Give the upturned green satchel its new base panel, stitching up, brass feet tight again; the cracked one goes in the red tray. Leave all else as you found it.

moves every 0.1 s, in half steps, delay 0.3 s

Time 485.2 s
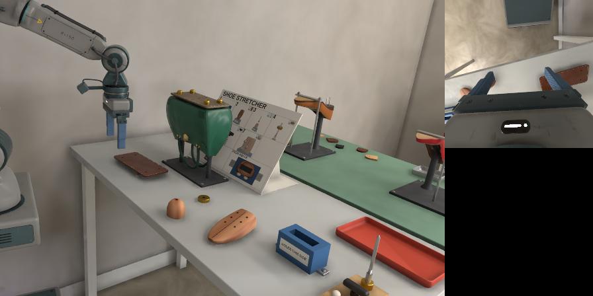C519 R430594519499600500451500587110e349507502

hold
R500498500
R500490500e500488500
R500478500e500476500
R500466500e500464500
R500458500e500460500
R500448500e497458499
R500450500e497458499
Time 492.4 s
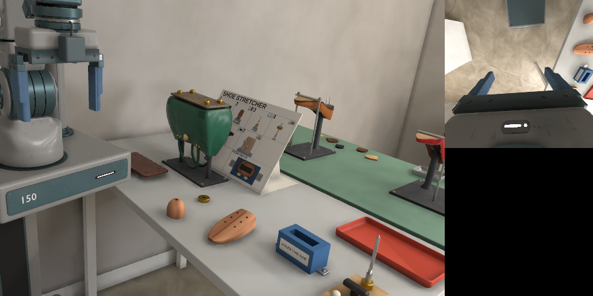C519 R440544403500600501561499579110e394457470

B549505590
B549505588
B549505585
B547505583
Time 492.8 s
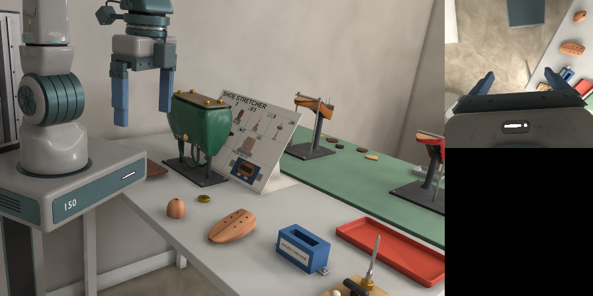C519 R476544410500600501539499592110e412457463

B545505578
B542504572
B539504563
B535503555
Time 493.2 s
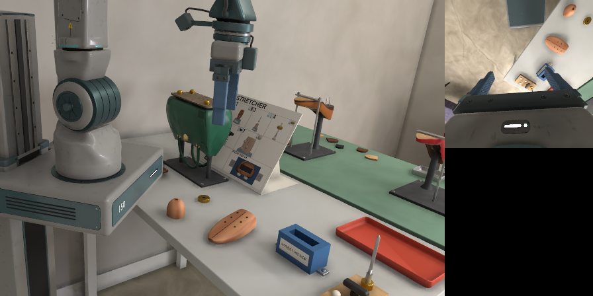C519 R509544426500600501515500599110e433457461

B530503547
B524502538
B518502529
R499500496 B512502518
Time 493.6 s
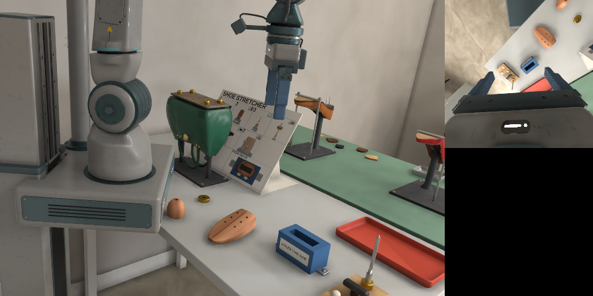C519 R532544444499600500495500600110e451457464

B506502509
hold
hold
hold
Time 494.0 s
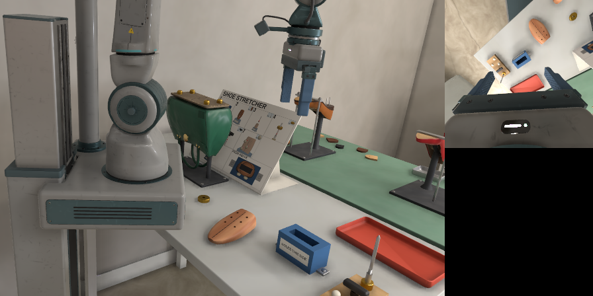C519 R541544454499600500486500599110e459457466

R500500500
hold
hold
R499500524500508500460 B500500500
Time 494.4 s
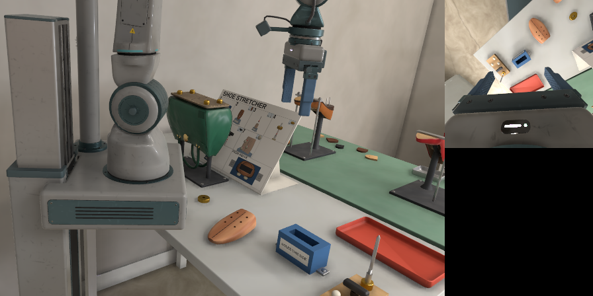C519 R542544454499600500486500599110e459457466

R497500553499516498460
R490502585499526498460
R485502606500536500463
R477502618500544500500
